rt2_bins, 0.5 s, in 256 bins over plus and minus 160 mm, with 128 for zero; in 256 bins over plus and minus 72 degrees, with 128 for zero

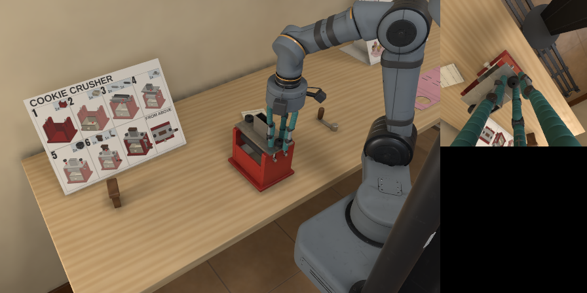R 399 12 163, 1 0 -100, -100 -9 -1, 32. Base. Camera -187 591 872, 62 -40 -67, -55 -83 -1

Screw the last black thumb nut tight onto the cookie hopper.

0 127 128 128 127 128 228 191 128 128 128
